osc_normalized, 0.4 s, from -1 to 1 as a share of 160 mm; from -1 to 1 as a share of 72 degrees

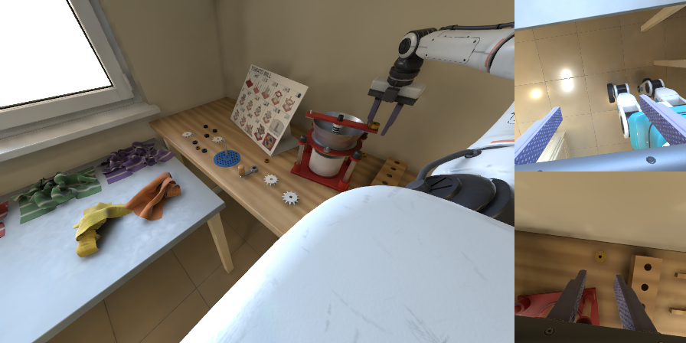R 214 -778 148, -1 -14 -99, -100 2 0, 46. L 257 270 308, 0 0 -100, 0 -100 0, 128. Base. Head -46 43. Camera 128 -60 467, 51 -52 -68, -72 -70 0

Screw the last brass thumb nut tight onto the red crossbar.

[0.010, -0.143, -0.445, -0.038, -0.003, 0.185, 0.28, 0.000, 0.000, 0.000, 0.000, 0.000, 0.000, -1.00, 0.000, 0.000, 0.000, 0.000, 0.000]
